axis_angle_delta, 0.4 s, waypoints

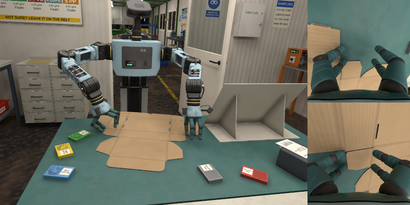R 573 -170 877, 9 37 -92, 22 90 38, 56, tips 19 -36 119, 19 36 119, -19 36 119, -19 -36 119. L 692 206 886, 29 -2 -96, 95 -7 29, 66, tips 19 44 131, 19 -38 131, -19 -38 131, -19 41 131. Base. Camera 1522 -133 1347, -93 17 -34, 16 99 4

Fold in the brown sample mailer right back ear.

right position: -0.7 -0.4 -0.1; rotation: 0.38 -0.06 0.92 7.7; gripper: 5.9; thumb: 0.0 -0.4 0.1; index: 0.0 0.0 0.1; middle: 0.0 0.0 0.1; ring: 0.0 -0.4 0.1
left position: -5.8 0.5 -0.7; rotation: 0.03 0.88 0.48 5.7; gripper: 8.0; thumb: 0.0 0.1 0.0; index: 0.0 -1.1 0.0; middle: 0.0 -0.7 -0.1; ring: 0.0 0.3 0.0
base: 0.0 0.0 0.0
